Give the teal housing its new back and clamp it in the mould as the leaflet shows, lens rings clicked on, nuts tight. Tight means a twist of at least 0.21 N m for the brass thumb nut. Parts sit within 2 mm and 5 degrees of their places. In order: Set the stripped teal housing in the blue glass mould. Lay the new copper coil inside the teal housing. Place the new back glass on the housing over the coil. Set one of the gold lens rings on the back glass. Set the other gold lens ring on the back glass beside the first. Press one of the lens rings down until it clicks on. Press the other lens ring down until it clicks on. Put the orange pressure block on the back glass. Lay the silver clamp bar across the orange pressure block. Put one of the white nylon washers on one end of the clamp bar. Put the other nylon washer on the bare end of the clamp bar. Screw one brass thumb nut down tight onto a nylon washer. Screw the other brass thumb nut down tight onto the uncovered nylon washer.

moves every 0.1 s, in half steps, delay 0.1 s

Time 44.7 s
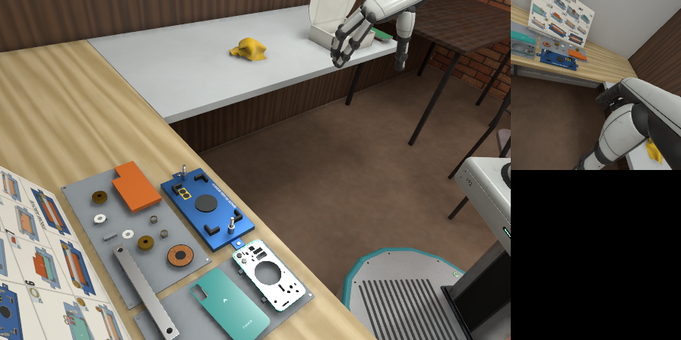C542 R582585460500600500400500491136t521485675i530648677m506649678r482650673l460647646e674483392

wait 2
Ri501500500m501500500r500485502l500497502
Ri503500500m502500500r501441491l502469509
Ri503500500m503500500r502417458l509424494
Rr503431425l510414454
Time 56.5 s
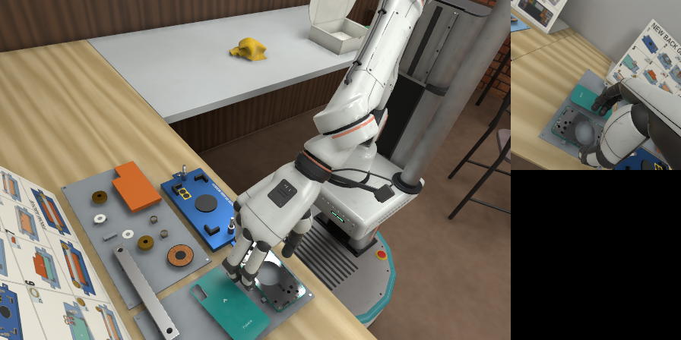C542 R521636342500600500422500438080t521515677i534617678m509617678r486557594l470555585e587533452

R502524505
R502532505
R502528505
R501518503498500499500
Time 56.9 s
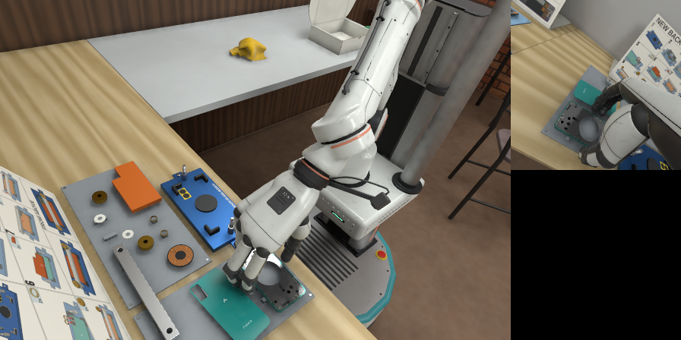C542 R521641343500600500422500438080t521515677i534617678m509617678r486557594l470555585e586533451

R499512502
R499508502
hold
hold
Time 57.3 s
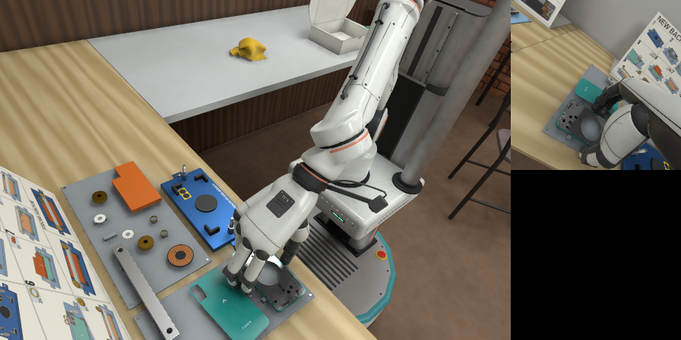C542 R521643343499600499422499437080t521515677i534617678m509616677r486557594l470555585e586533451

R503500503m501501501
R506492502
Rm501501501
hold
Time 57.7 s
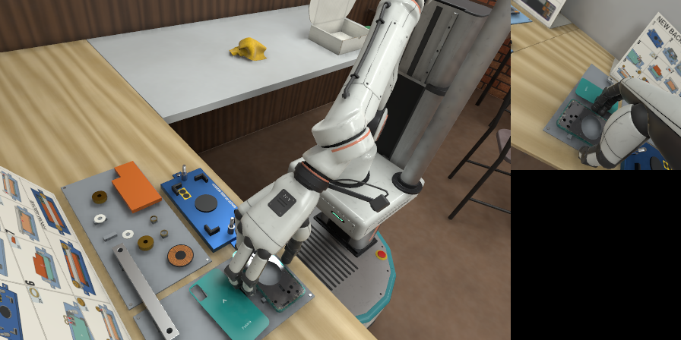C542 R522642343500600499422499438081t521515677i534617678m509617678r486557594l470555585e586533451

Rm499500500
Rm499499499
Rt500503500i500497500m499496499
Rt500505500i500495500m500495500
Ri500495500m500495500
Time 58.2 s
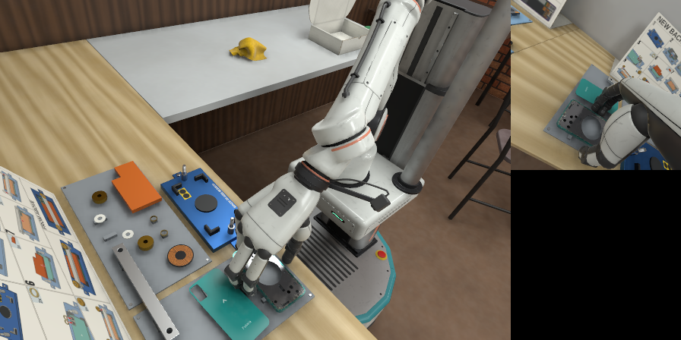C542 R522642343500600499422500437079t521516677i534617678m509616678r486557594l470555585e586533451

Rt500504500i500495500m500495500
R501498503t500504500i500495500m500495500
Rt500499500i500495500m500495500
Rt500501500i500499500m500499500
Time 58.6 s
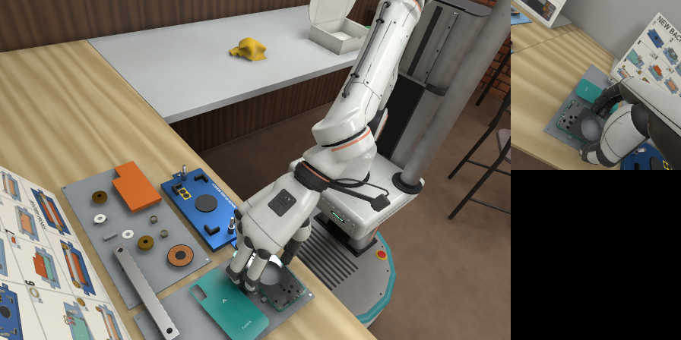C542 R522642343500600499422500437069t522520677i534611678m509611678r486557594l470555585e586533451

Rt500506499i500499500m500499499r500501498l501500498
Rt501512499i500498500m500498499r500500496l501500496
Rm500496499r500500496
Rt500511499i499494499m500494499r500500496l501501496
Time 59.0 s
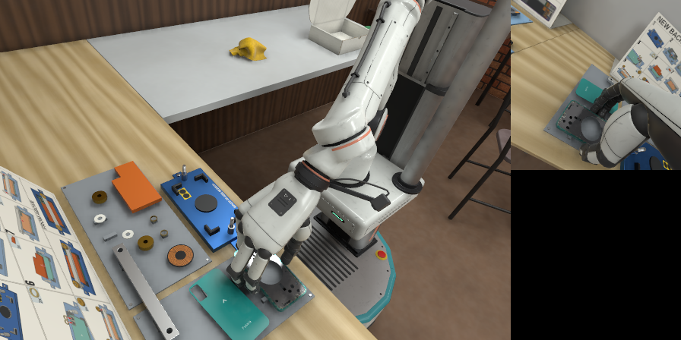C542 R522642343500600499422500437068t521520677i534610678m509610678r486557593l470556584e586533451

Rr500500496l501501496
Rr500500496
Rr500501496l500501497
Rr500501496l500501497
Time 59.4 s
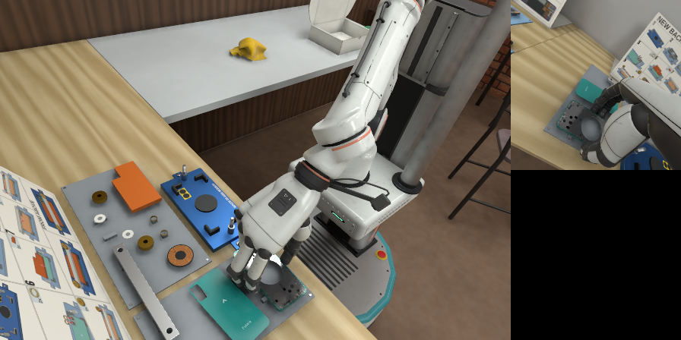C542 R522642343500600499422500437067t521521677i534610678m509610678r486557587l470557578e586533451

R499498502
R499490502r499501496l500501497
R499482502
R500470500
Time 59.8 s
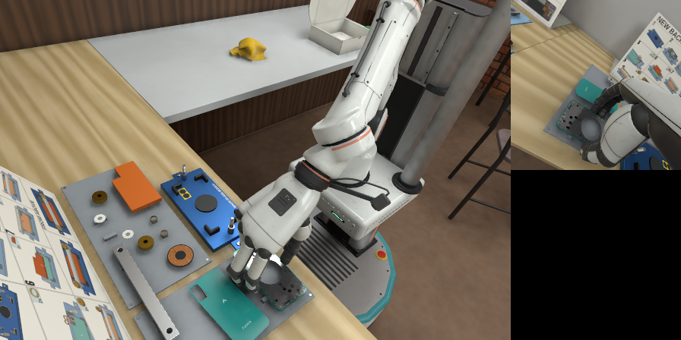C542 R522642343500600500422500437067t521521677i534610678m509610678r487558583l470558575e587533452

R499460502t501511499r500502499l500501499
R494442510
R483432521
R466444543r499502499l500500499
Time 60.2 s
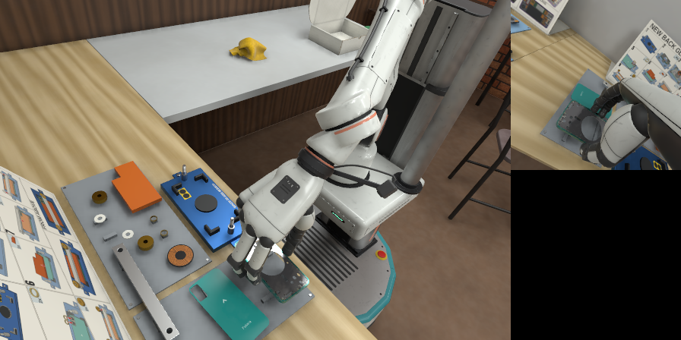C542 R522635343500600499422500438067t521521677i534610678m509610678r486559580l469559573e589533455

R448462563
R439480575
R437488579501500503500
R438496577
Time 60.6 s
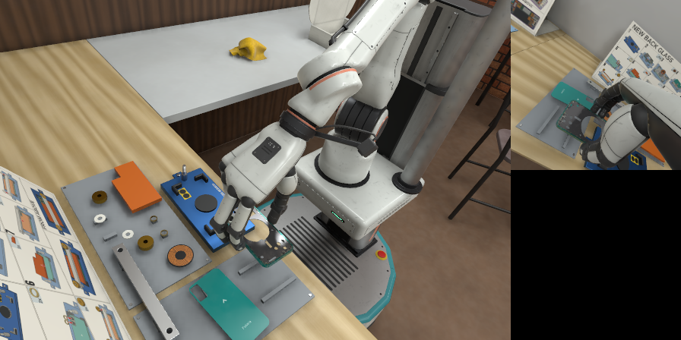C542 R514624354500600499422500437067t522521677i534610678m509610678r485561580l468559572e594534461

R438500577
R435506578
R438510577501500503500
R443524570
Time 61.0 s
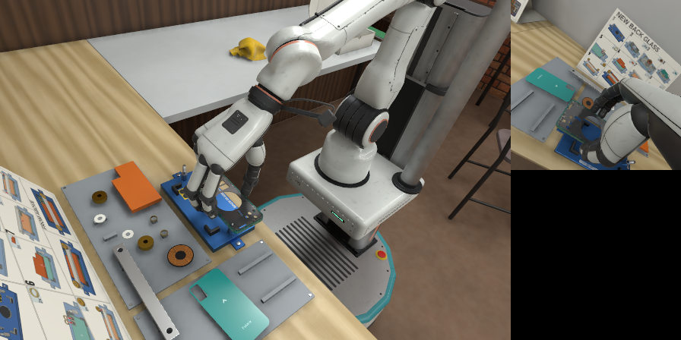C542 R498624372500600499422499437067t522521677i534610678m509610678r485561579l468559572e599535461

R453538561
R470548538
R490548513
R499538502
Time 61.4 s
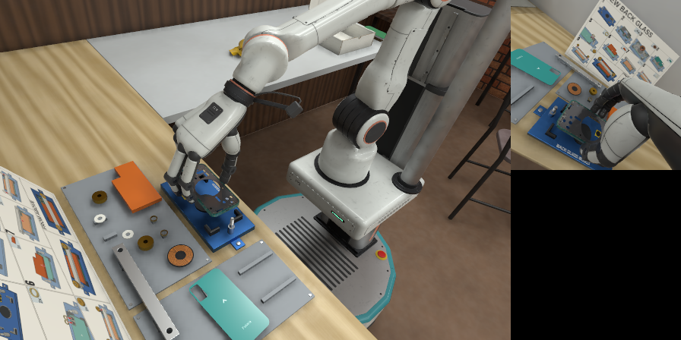C542 R488631384499600498422498437067t522521677i533610678m509610678r485561579l468559572e597534456

R502526501501500503500
R502514501
hold
hold
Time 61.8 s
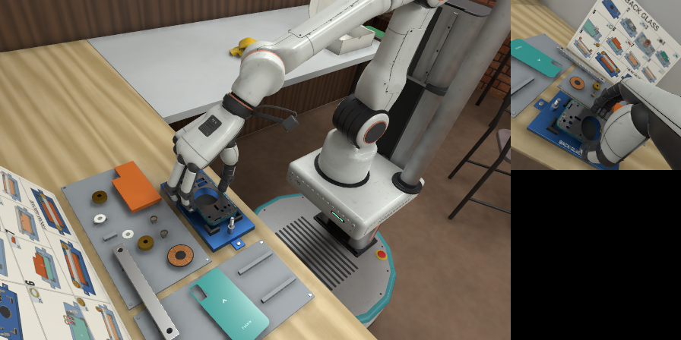C542 R488637385499600499422498437067t522521677i534610678m509610678r485561579l468559572e595534455

hold
hold
R500500500
R501500498
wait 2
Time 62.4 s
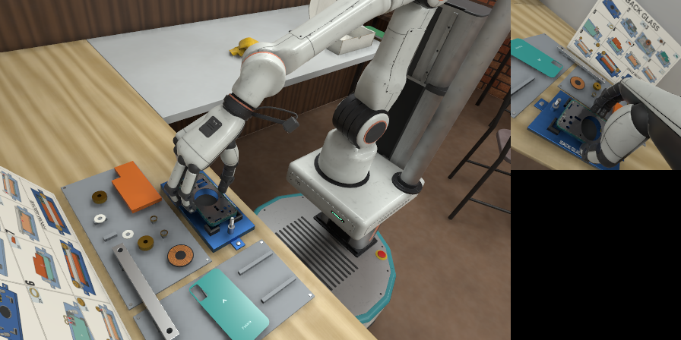C542 R488637384498600499422498437067t522521677i534610678m509610678r485561579l468559572e595534455

hold
R500502500501500498500
R500506500
R499510502501498498500
R501512503
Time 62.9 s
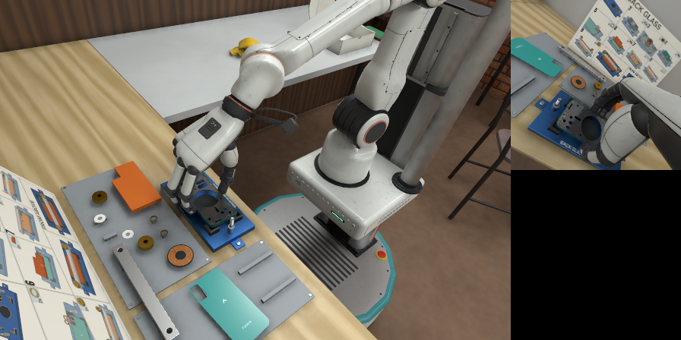C542 R488638384499600500423499437067t522521677i534610678m509610678r485561579l468559572e594534455

R499510502
R500506500
hold
R502502501
hold
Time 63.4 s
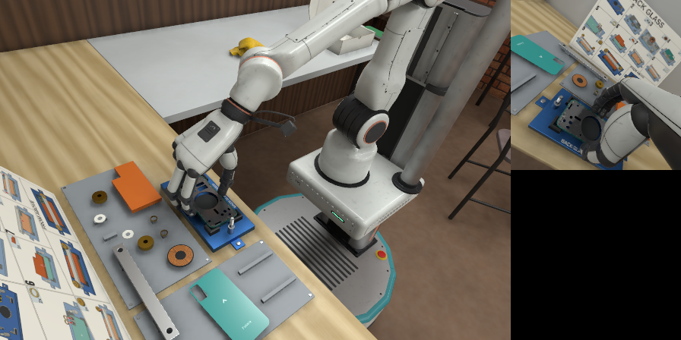C542 R488640384499600500423500436067t522521677i533610678m509610678r485561579l468559572e593533454

hold
Rt500505500i500497500m500497500
R500500500t501500500i500499500m500499500
Rt500499500i500501500m500501500
Rt500499500i500502500m500502500
Rt500498500i500503500m500503500
R502498501t500497500i500503500m500503500
R502494501t500497500i500503500m500504500
R499486502r500499501l500499501
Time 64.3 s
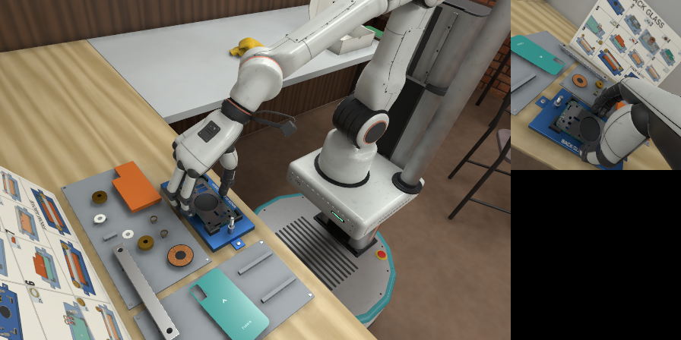C542 R488640384499600500423500436072t522519677i534612678m509612678r485561579l468559572e593533454

R499470502t499500500r501496504l501498505
R500456500t500501500r500497509l501498504
R500452500r500500507l501498508
R500462500r500499505l501499505
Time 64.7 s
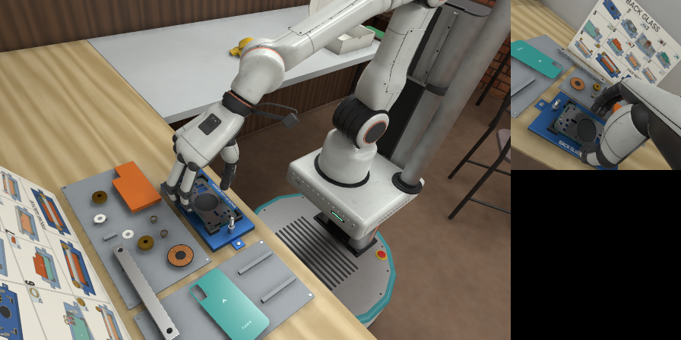C542 R488634384499600500423499436076t521517677i534615678m509615678r486558584l469557576e596534455

R499480502501500498500r500500503l500500504
R499492502r500500503l501500502
Rr500500503l501500502
R500500500r500500503l501500502
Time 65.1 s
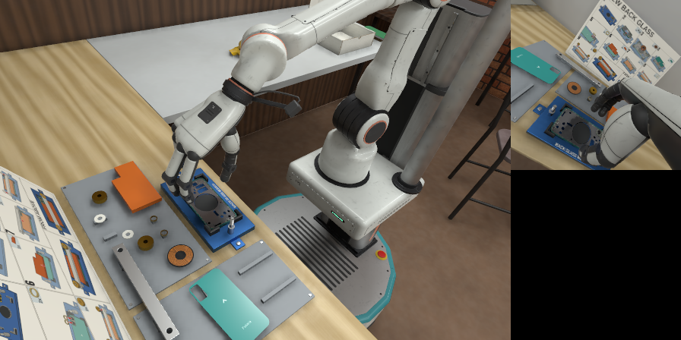C542 R488629385500600500423500436076t522518677i534615678m509615678r486558590l469556582e597534456

R499500497t500503500i500497500m500497500r500499503l501499502
R495500481t500508500i500492500m500492500
R487498461t500512500i500488500m500488500
R480498436499502502500t500511500i500488500m500488500
